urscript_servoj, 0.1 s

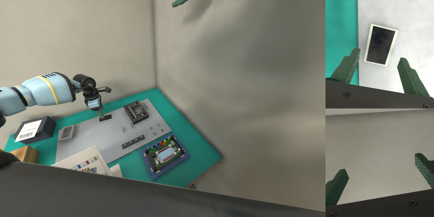R joints 161 2 -137 66 -27 19 -95, 631 54 1461, 76 56 -33, -17 -33 -93, 110. L joints 101 56 -104 77 -88 74 -40, 522 440 927, 0 0 -100, -87 -50 0, 63. Torso joints 492. Base. Camera 127 11 1418, 69 9 -71, 14 -99 0
servoj([2.8094, 0.0317, -2.3884, 1.1549, -0.4654, 0.3355, -1.6648]) # right
rq_move(0) # right
servoj([1.7652, 0.9838, -1.8157, 1.3370, -1.5323, 1.2925, -0.7001]) # left
rq_move(109) # left
set_torso([0.492])
set_base([0.000, 0.000, 0.0000])

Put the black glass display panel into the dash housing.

servoj([2.8085, 0.0317, -2.3882, 1.1542, -0.4655, 0.3357, -1.6651]) # right
servoj([1.7574, 0.9799, -1.8162, 1.3337, -1.5342, 1.2848, -0.7076]) # left
set_base([0.000, 0.000, 0.0002])
